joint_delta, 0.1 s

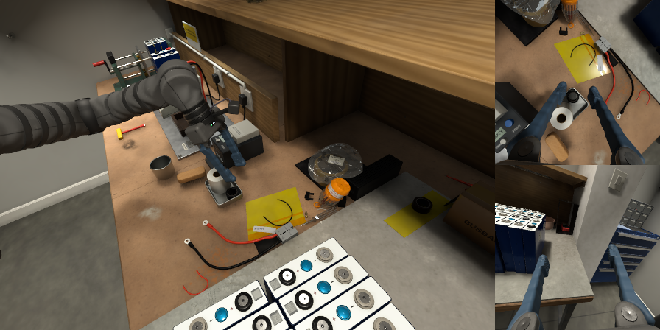R joints -44 19 66 122 -87 49 -89, 306 -609 1008, 99 -5 -14, 1 -92 39, 124. L joints 35 57 -30 113 -143 105 -36, 522 306 921, 27 -25 -93, -66 -75 1, 46. Camera 471 -176 1359, 14 73 -67, 95 -30 -13

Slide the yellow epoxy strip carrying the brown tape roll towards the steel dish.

R500500500500500500500500 L515479488492484502511468
